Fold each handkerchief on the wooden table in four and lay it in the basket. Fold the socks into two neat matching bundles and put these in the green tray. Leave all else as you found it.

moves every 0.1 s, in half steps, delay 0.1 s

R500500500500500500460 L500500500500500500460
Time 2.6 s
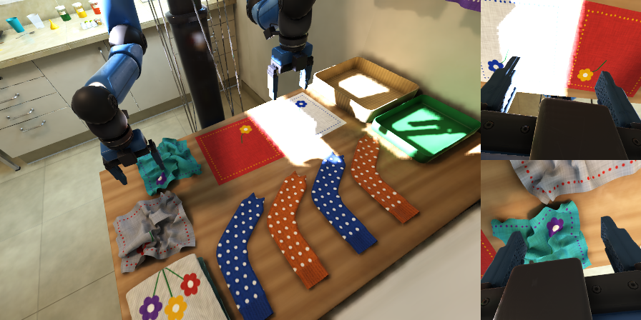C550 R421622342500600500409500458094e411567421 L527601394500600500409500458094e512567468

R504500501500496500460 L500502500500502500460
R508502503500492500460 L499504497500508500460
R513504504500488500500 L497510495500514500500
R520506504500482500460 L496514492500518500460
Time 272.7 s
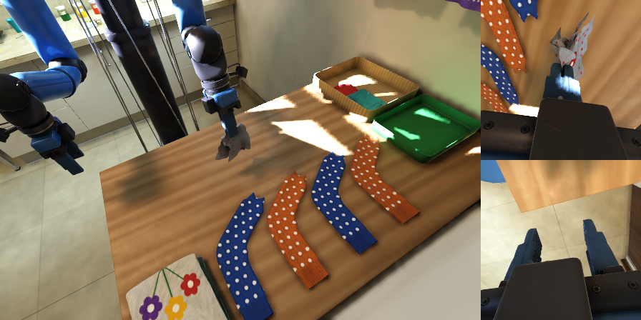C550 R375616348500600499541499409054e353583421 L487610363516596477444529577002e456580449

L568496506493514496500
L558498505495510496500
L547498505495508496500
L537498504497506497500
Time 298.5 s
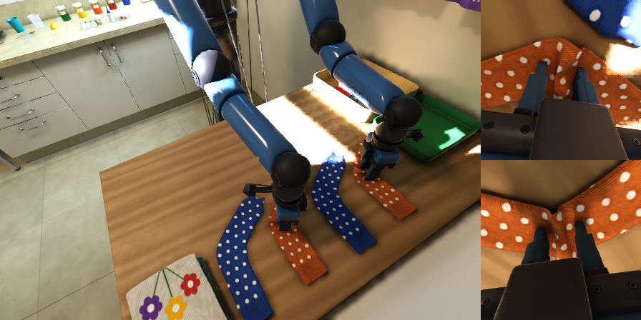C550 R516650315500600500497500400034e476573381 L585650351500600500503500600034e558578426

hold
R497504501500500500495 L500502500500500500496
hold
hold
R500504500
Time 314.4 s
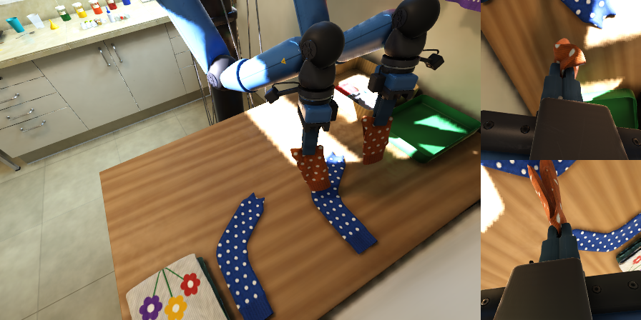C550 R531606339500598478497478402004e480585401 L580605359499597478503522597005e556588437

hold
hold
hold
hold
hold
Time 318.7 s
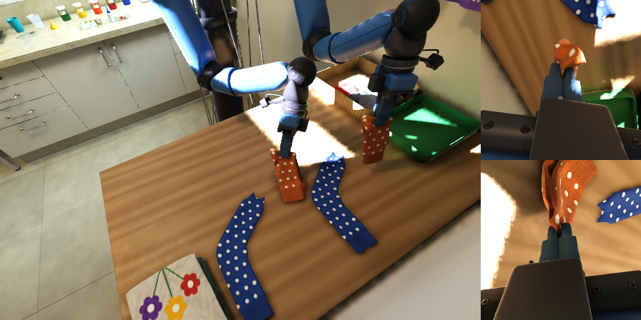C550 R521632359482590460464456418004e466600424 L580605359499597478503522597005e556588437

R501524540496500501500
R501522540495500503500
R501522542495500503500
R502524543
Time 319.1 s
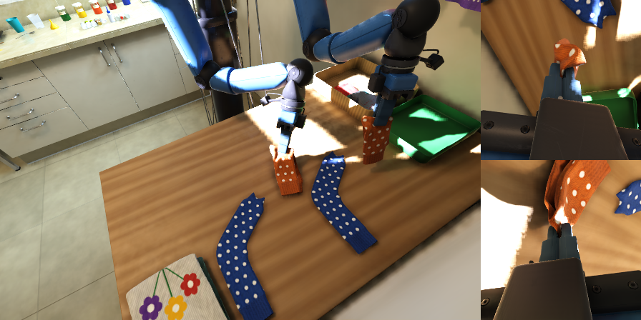C550 R521637368481588457464453419004e463602429 L580605359499597478503522597005e556588437

R501522540497500501500
R501520536495500503500
R501520534
R502516532497500501500
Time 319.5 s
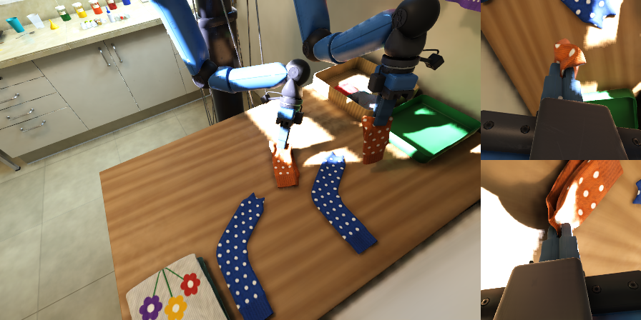C550 R522642377480587454465450421004e460603433 L580605359499597478503522597005e556588437

R501514528497500501500
R501512523497500501500
R499510521
R499508516
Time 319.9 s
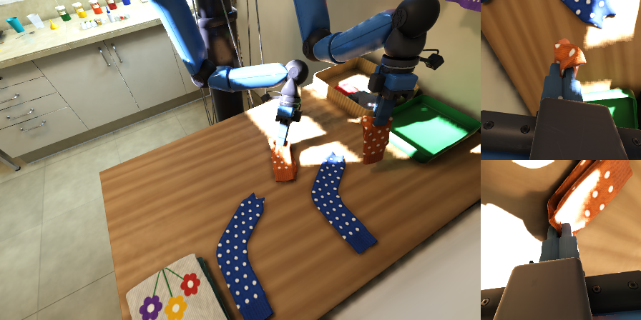C550 R522646383479585452466448422004e458603435 L580605359499597478503522597005e556588437

R500506513497500501500
hold
hold
hold
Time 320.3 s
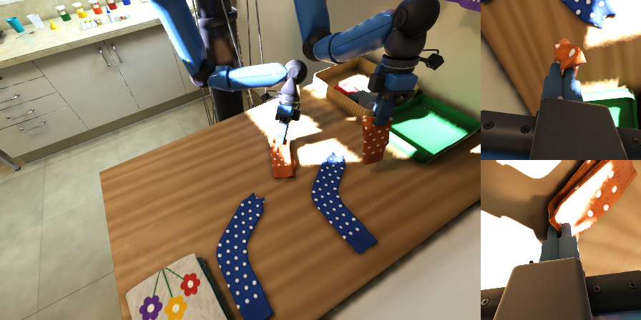C550 R522647386479585451466447422004e458604436 L580605359499597478503522597005e556588437

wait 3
R501498498
hold
R500500500
hold
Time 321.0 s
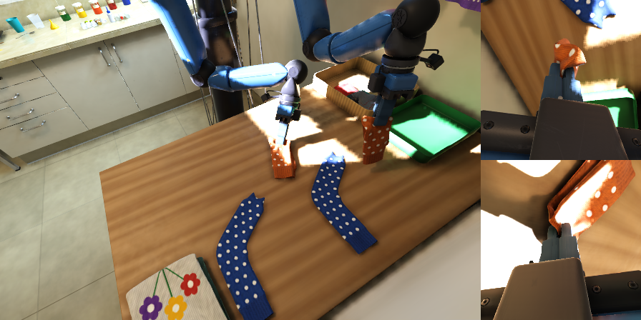C550 R522647386479585451466447422004e458604436 L580605359499597478503522597005e556588437

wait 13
R500498500500500500510
R499496502500500500520
hold
R501496503
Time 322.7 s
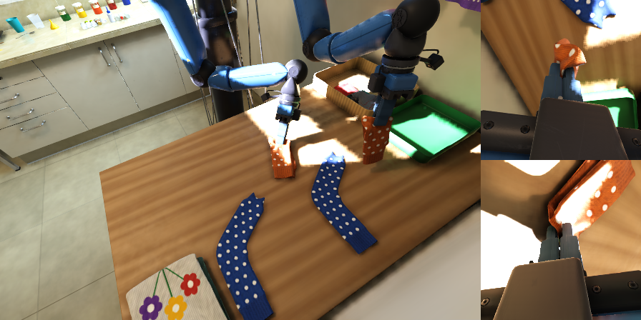C550 R522647386479585452466447422013e458604436 L580605359499597478503522597005e556588437

R501496503
R501496503
R501496503
R501496503
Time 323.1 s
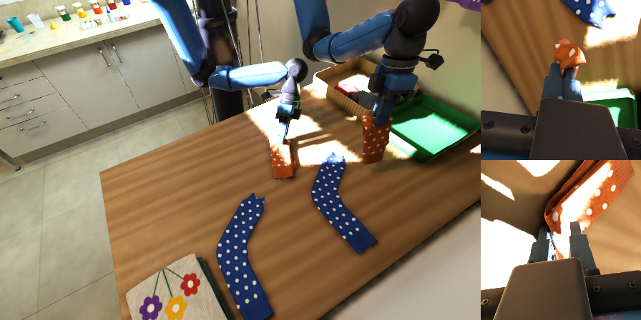C550 R522646387478585452466447422024e458604436 L580605359499597478503522597005e556588437

R504496508
R508496515
R508490520503500499500
R508484522505500497500
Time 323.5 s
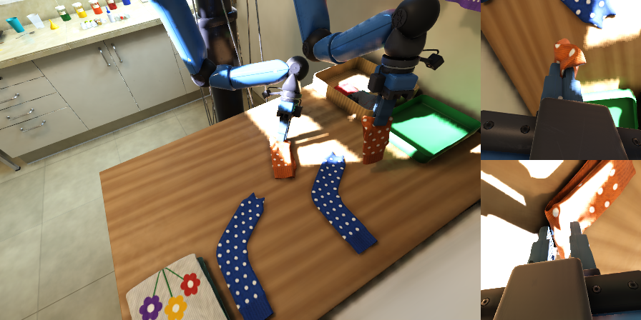C550 R524645389479585452466447422024e459603436 L580605359499597478503522597005e556588437

R508474520510500495500
R506466515515500494510
R497462503516494495500
R487466494515488494500
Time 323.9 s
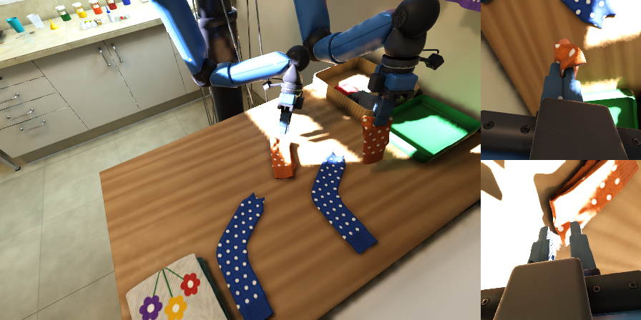C550 R525639392482589459465455418024e460603436 L580605359499597478503522597005e556588437

R472470482512486496500
R459470471511486498500
R450474466511484498500
R447480463512484496520
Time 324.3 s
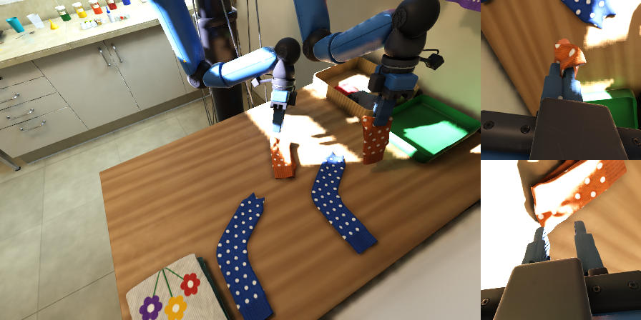C550 R518632388489594467473465410034e455604435 L580605359499597478503522597005e556588437

R447484463511484498500
R450490466509486499500
R452494467504488499500
R454496468502490501500
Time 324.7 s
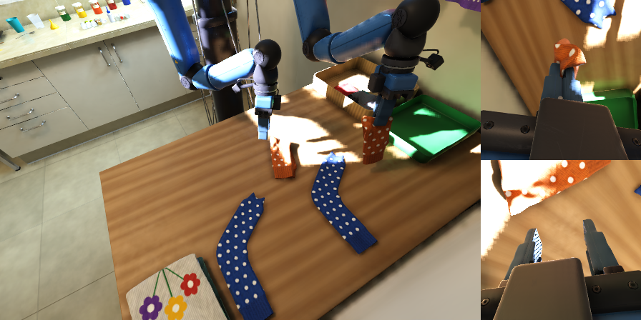C550 R506629380495596473483473405054e449605435 L580605359499597478503522597005e556588437

R453496470500492500500
R451498469500492500500 L496498499
R451498469500490500500 L487498494498504499500
R452498467500490500500 L474498489496508501500
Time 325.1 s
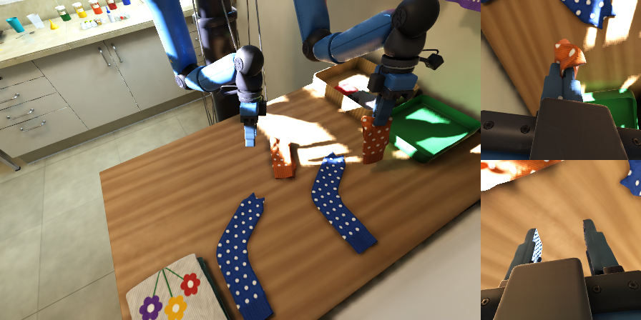C550 R496629373497597474490474404054e444605437 L579605359499597478503523597005e556588437

R451498469502490501500 L459496484493512502500
R451496469502490501500 L450494479491516501500
R451498469500492500500 L445494475491518501500
R449500468500492500500 L443496475491516501500
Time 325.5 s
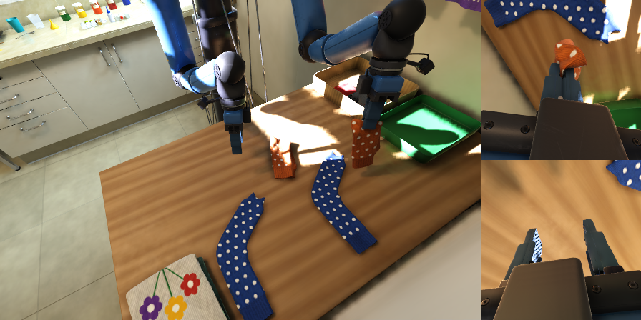C550 R485628365500597475498475403054e442606438 L570604355496596473513528595005e553589437

R451500469500490500500 L444496477491514501500
R455498470499492502500 L444496479491512501500
R461498476499494502500 L444496479493512502500
R468500481502494501500 L446496480493512502500
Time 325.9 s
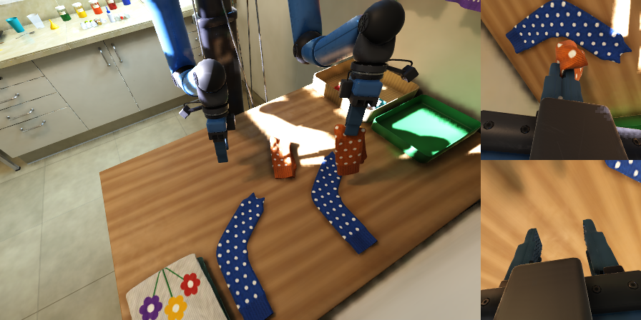C550 R475628359501597475504475403054e441606437 L557604350492594467523534591005e548589436

R477500486502496501500 L456496485493510502500
R482498490500498500500 L468498489495506503500
R491498495 L483500494497504501500
hold
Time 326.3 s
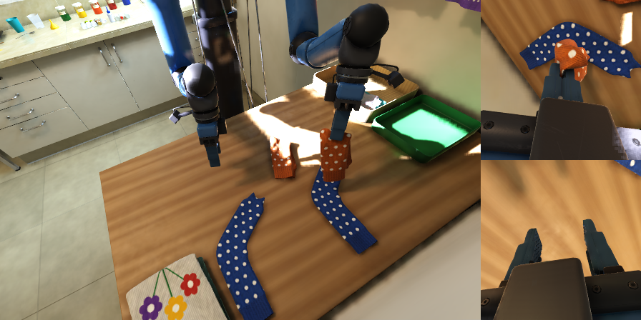C550 R470628356502597476507476403054e441605436 L548603346488593464528538588005e545589435

R500500500
hold
hold
L500498500
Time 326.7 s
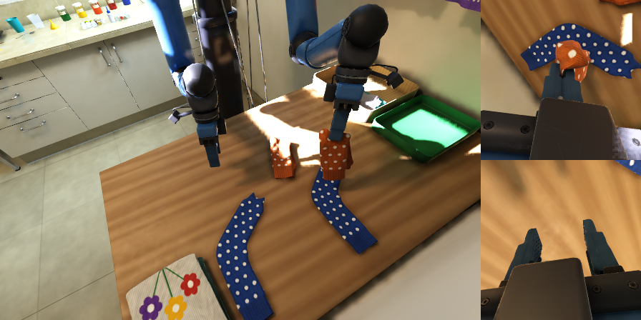C550 R470628356502597476507476403054e441605436 L548603346488593464528538588005e545589435

hold
hold
hold
hold
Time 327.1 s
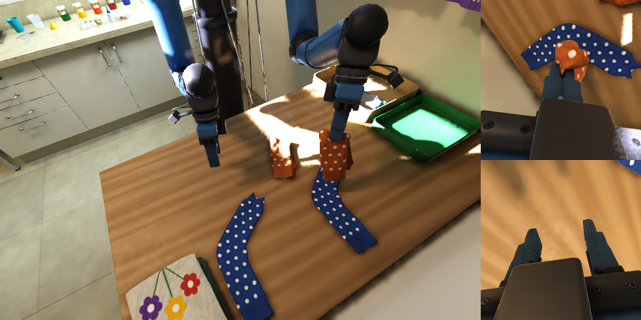C550 R470628356502597476507476403054e441605436 L548603346488593464528538588005e545589435

hold
hold
hold
L494500498
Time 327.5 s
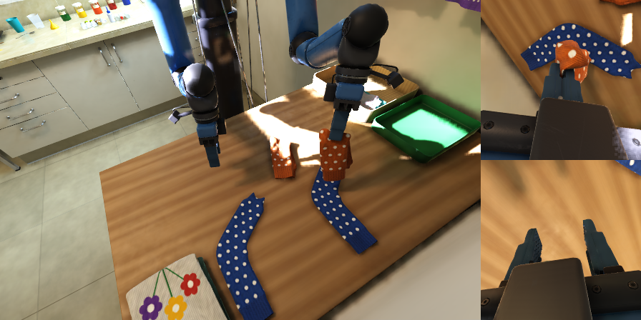C550 R470628356502597476507476403054e441605436 L548603346488593464528538588005e545589435

L489500496
L481498494500502500500
L476498490
L472500489500504500500
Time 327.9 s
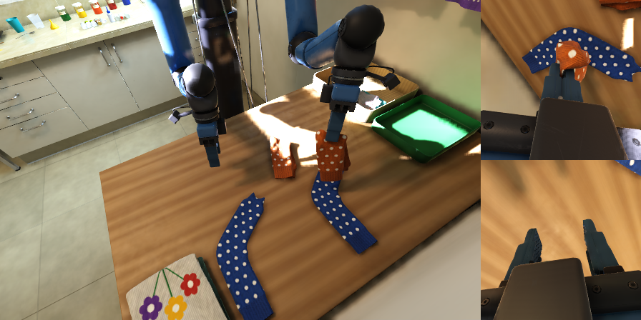C550 R470628356502597476507476403054e441605436 L545603345488593464529538588005e544589435

L468500487500504500500
L463498483500504500500
L459498484500504500500
L459500484500504500500
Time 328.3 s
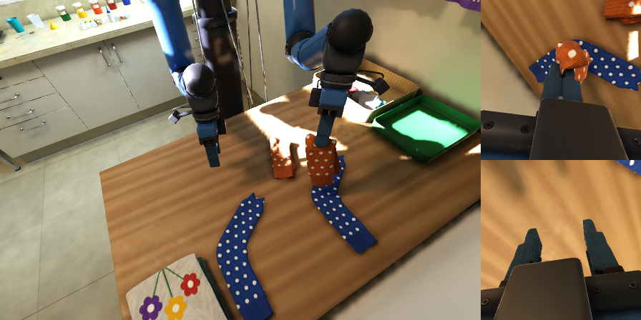C550 R470628356502597476507476403054e441605436 L538603342487593465532537587005e541587432

L457498483498506499500
L456498485
L455500489500504500500
L449504495
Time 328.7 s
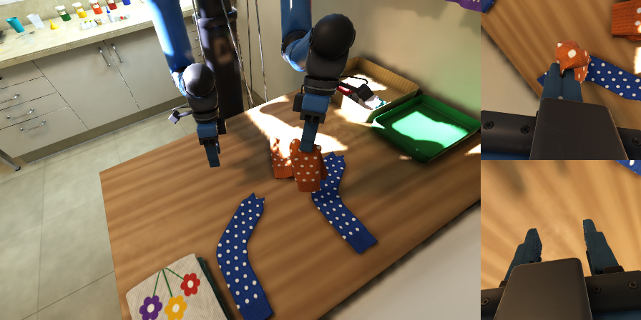C550 R470628356502597476507476403054e441605436 L528603338486593465535538586005e537586430

L447506501499504502500
L449508508
L456512513500502500500
L472520514500502500500
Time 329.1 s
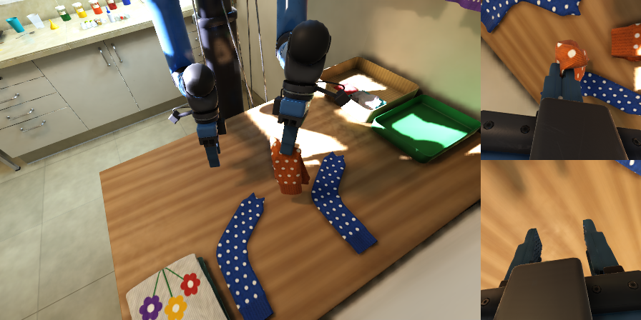C550 R470628356502597476507476403054e441605436 L517605339485593465536538585005e533586430

L484528516
L492534516
L493534521
L497526528
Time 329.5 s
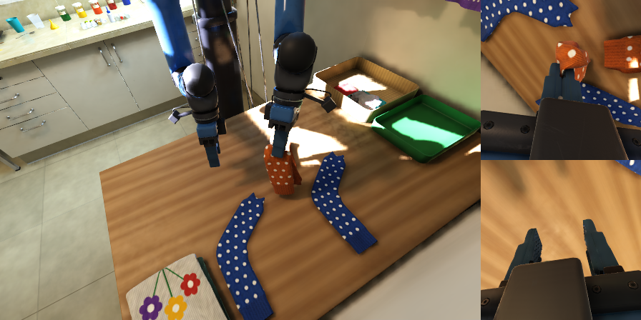C550 R470628356502597476507476403054e441605436 L514611342485593466537538585005e531589434

L502518537
L506514544497500501500
L509512549
L511514550
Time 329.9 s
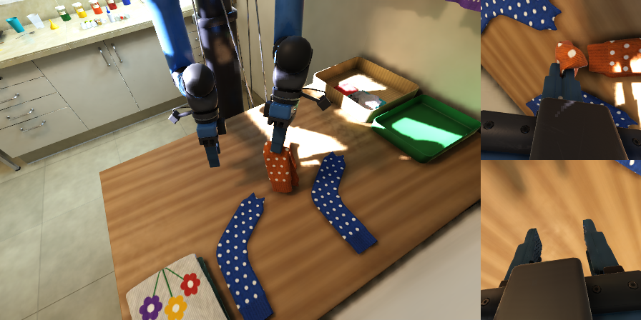C550 R470628356502597476507476403054e441605436 L514616351484592464537539584005e532594443

L509514547
L511516544500502500500
L512520540497502501500
L511522537497500501500
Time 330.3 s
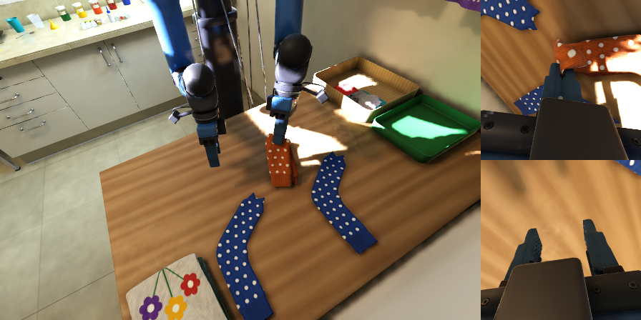C550 R470628356502597476507476403054e441605436 L517619361484592464537540584005e533599453

L511522537
L510522533497500501500
L508520526
L506518521
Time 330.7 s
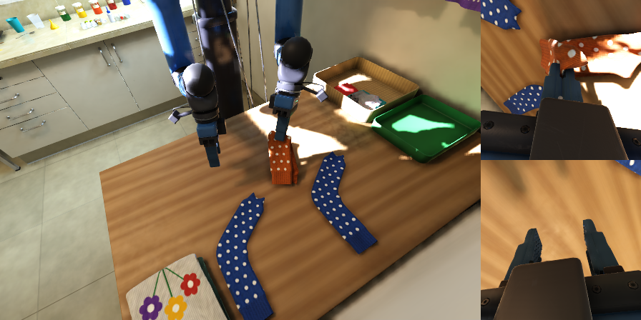C550 R470628356502597476507476403054e441605436 L519624369483591462537542583005e535602463

L505516516
L506514513498500499500
L505510510
hold
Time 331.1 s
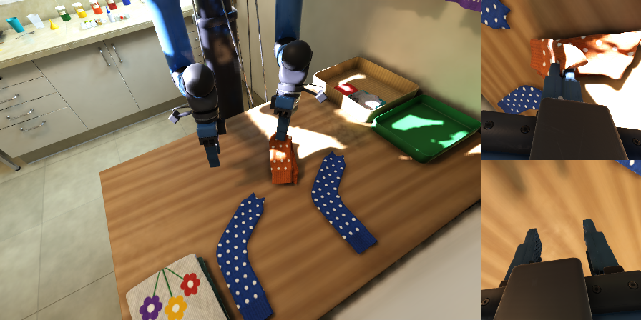C550 R470628356502597476507476403054e441605436 L520627372483591461537542583005e535604468

hold
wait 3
L500502500
hold
hold
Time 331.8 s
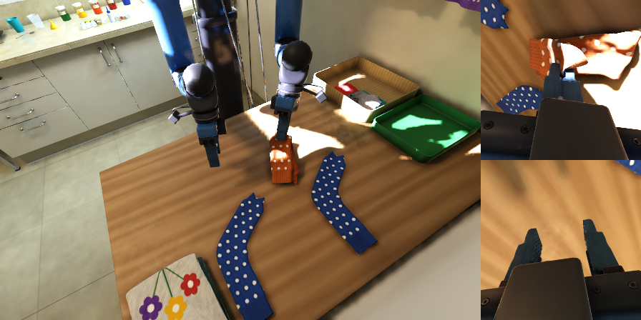C550 R470628356502597476507476403054e441605436 L520628372483591461537542583005e536604469

hold
L503500505499500502500
L506500513
L511500518
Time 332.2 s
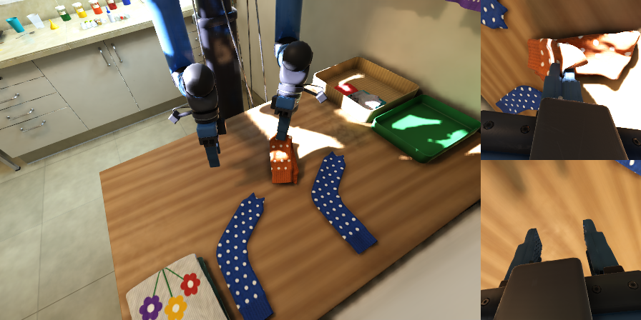C550 R470628356502597476507476403054e441605436 L521628373482590461536543583005e536604470

L512500521497500501500
L509504522
L508506522496500501500
L504514518496500501500
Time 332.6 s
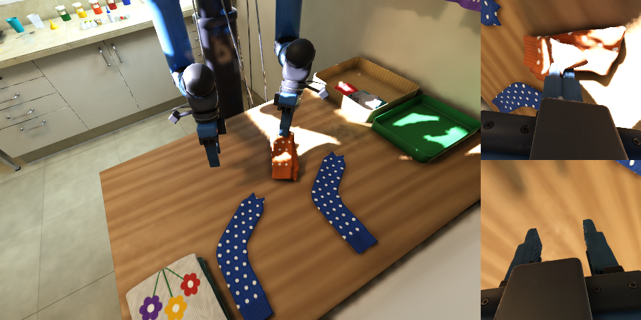C550 R470628356502597476507476403054e441605436 L523629378482590460536544582005e536605475

L503524516496500501500
L501526515495500503500
L499526515495500503500
L497526514495500503500
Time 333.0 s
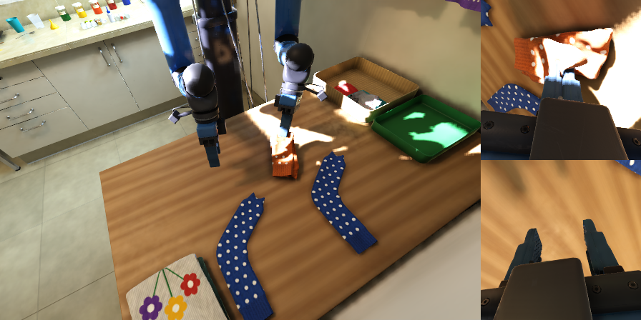C550 R470628356502597476507476403054e441605436 L523634381481588457536548580005e537605482

L496526513495500503500
L496524513495500503500
L496524513
L498526512497500501500
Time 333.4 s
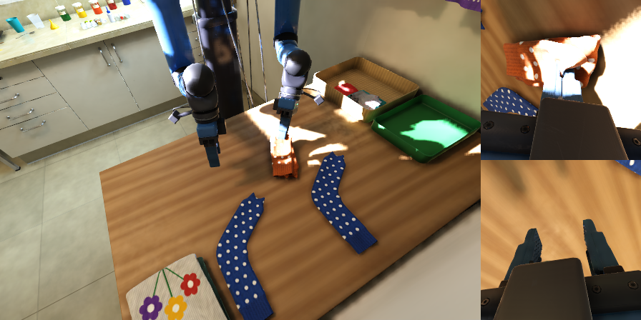C550 R470628356502597476507476403054e441605436 L523639384479586454535551579005e537606489

L499522510496500501500
L499516508496500501500
L498512506497500501507
hold
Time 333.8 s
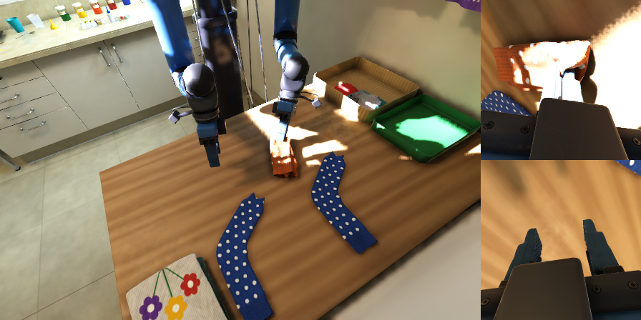C550 R470628356502597476507476403054e441605436 L522644386479585451534553577005e537605494

L501500503500500500519
L501496503
L501496503
L499496502
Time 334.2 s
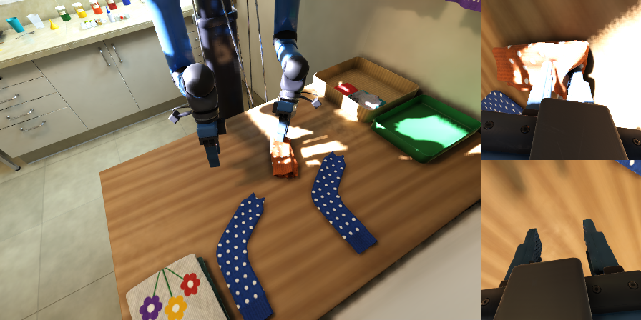C550 R470628356502597476507476403054e441605436 L522644387478585451534553577024e537605494

L499496502
L501496503
L503496505
L506494515
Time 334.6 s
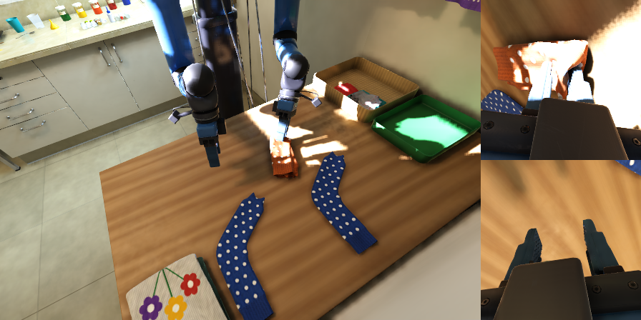C550 R470628356502597476507476403054e441605436 L523643387478585451534553577024e537605495

L511490525502500501500
L512472527509500497500
L511458523517498493526
L507462511520492492500
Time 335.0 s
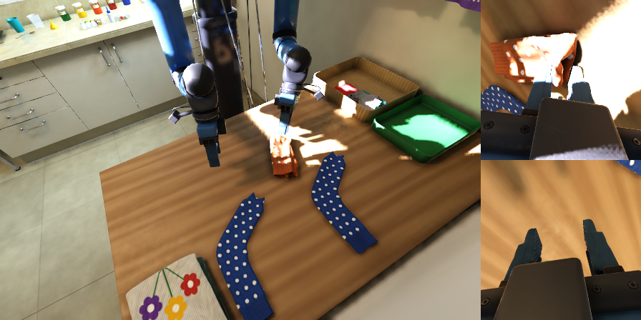C550 R470628356502597476507476403054e441605436 L525639392480587455535549580024e537605497

L503472497522486492500
L503480486522484492500
L502486482519482494526
L501492477519480494500
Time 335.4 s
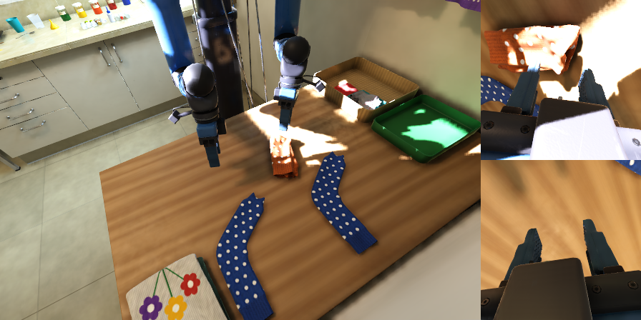C550 R470628356502597476507476403054e441605436 L526633391489594468528534590056e537606487

L498496474519480494500
L494498473520482496500
L491500470520482496500
L488500466520482496500
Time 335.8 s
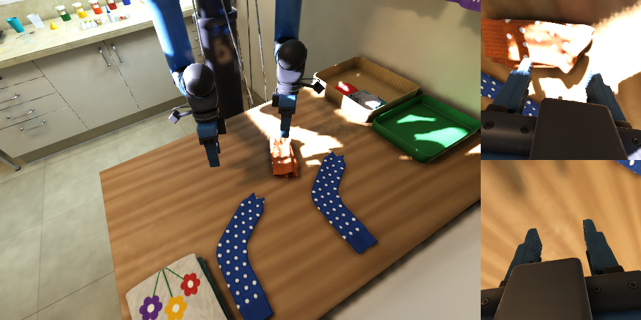C550 R470628356502597476507476403054e441605436 L525633386496598481515519597068e535604473

L486502466520484498500
L486502472515488499500
L490502480509492499500
L495500490
